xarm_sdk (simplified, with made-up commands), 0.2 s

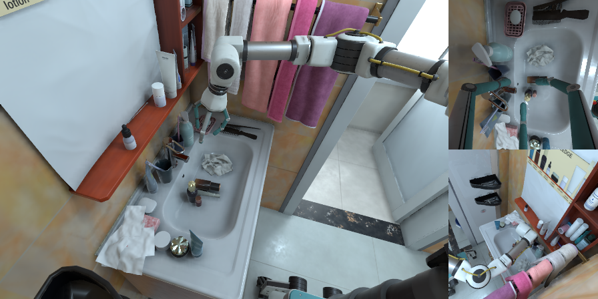R 648 -368 293, 20 -1 -98, -86 48 -18, 65, tips 0 -39 200, 33 19 200, -34 20 200. Base. Camera 453 211 895, 13 -65 -75, -96 -27 6
arm.set_servo_cartesian([648.2, -368.1, 293.1, -169.6, 5.2, -118.4])
arm.set_gripper_position(314)
arm.move_thumb(0.0, -38.7, 199.6)
arm.move_index(33.3, 19.2, 199.8)
arm.move_middle(-33.8, 19.5, 199.7)
base.move(0.0, 0.0, 0.0)

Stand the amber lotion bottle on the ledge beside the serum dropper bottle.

arm.set_servo_cartesian([638.6, -353.8, 218.5, -171.2, 4.6, -117.6])
arm.set_gripper_position(317)
arm.move_thumb(0.0, -38.8, 199.6)
arm.move_index(33.0, 19.1, 199.8)
arm.move_middle(-33.8, 19.8, 199.8)
